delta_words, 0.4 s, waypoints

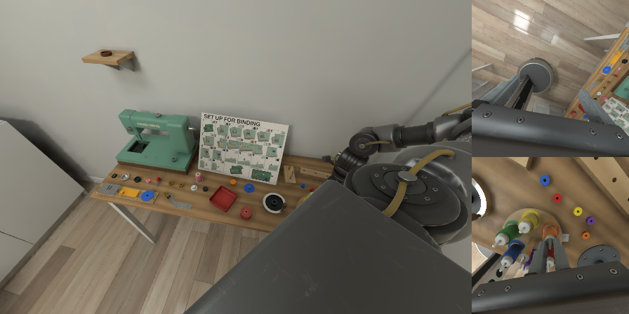R 388 645 391, 0 100 0, 83 0 56, 14. L -425 264 0, 0 100 0, -1 0 100, 110. Base. Camera 746, 0 73 68, 100 0 0

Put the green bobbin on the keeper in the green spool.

R right 11 up 33 away 8 tipaway 0 open 23 L right 0 B500500500
